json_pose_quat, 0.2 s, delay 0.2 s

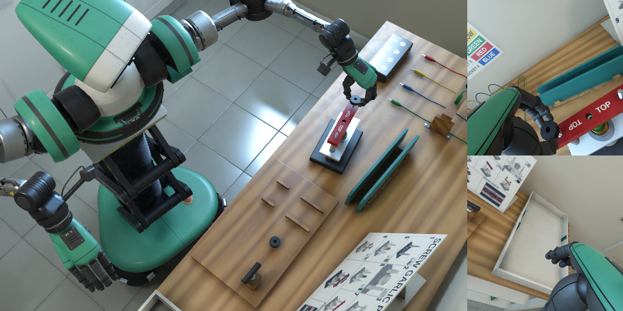R 457 -299 1168, 0 0 -100, 100 0 0, 96, tips 15 -12 123, 21 106 124, 4 106 125, -13 107 122, -28 104 102. L 496 525 1064, 2 0 -100, -94 -35 -2, 21, tips 15 -27 124, 24 -64 125, 6 -62 125, -10 -43 56, -22 -42 51. Base. Camera 935 -289 2223, -39 32 -86, 65 76 -2
{"right": {"position": [0.457, -0.299, 1.168], "rotation": [0.000, -0.707, -0.707, 0.000], "gripper": 0.096, "thumb": [0.015, -0.012, 0.123], "index": [0.021, 0.106, 0.124], "middle": [0.004, 0.106, 0.125], "ring": [-0.013, 0.107, 0.122], "little": [-0.028, 0.104, 0.102]}, "left": {"position": [0.496, 0.525, 1.064], "rotation": [0.005, -0.821, 0.571, -0.006], "gripper": 0.021, "thumb": [0.015, -0.027, 0.124], "index": [0.024, -0.064, 0.125], "middle": [0.006, -0.062, 0.125], "ring": [-0.010, -0.043, 0.056], "little": [-0.022, -0.042, 0.051]}, "base": [0.000, 0.000, 0.000]}

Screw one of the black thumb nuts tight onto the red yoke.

{"left": {"position": [0.496, 0.526, 1.060], "gripper": 0.006, "thumb": [0.016, -0.040, 0.121], "index": [0.023, -0.057, 0.123], "middle": [0.006, -0.056, 0.123], "little": [-0.021, -0.042, 0.051]}}
